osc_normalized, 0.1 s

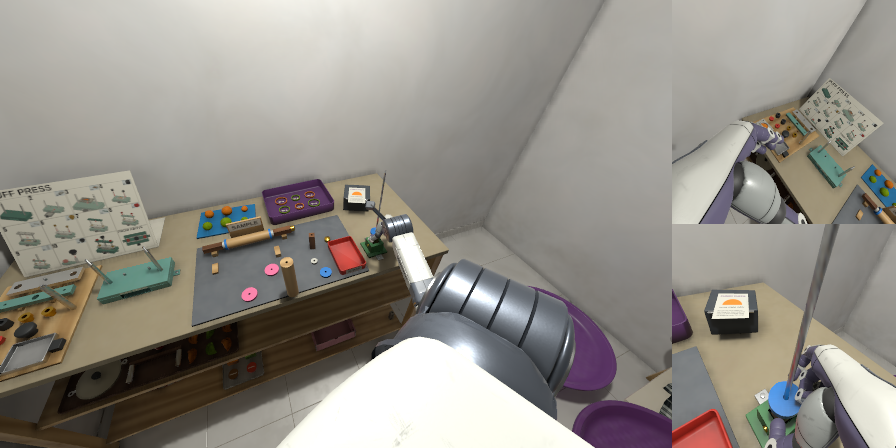R 424 -647 84, 48 6 -87, 12 -99 0, 31, tips 16 15 107, 16 79 107, 6 43 71, -10 41 63, -21 39 57. L 540 297 466, 39 -71 -58, -79 -58 18, 96, tips 15 12 123, 21 -106 124, 4 -106 125, -13 -107 122, -28 -104 102. Base. Head -49 42. Camera 105 -63 724, 49 -56 -67, -75 -66 0

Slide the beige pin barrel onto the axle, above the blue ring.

[0.000, 0.000, 0.000, 0.000, 0.000, 0.000, 0.36, 0.000, 0.000, 0.000, 0.000, 0.000, 0.000, 0.000, 0.000, 0.000, 0.000, -0.001, 0.008, -0.003, 0.000, 0.007, 0.000, 0.000, 0.000, 0.000, 0.000, 0.000, -1.00, 0.000, 0.000, 0.000, 0.000, 0.000, 0.000, 0.000, 0.000, 0.000, 0.000, 0.000, 0.000, 0.000, 0.000, 0.000, 0.000, 0.000, 0.000, 0.000, 0.000]
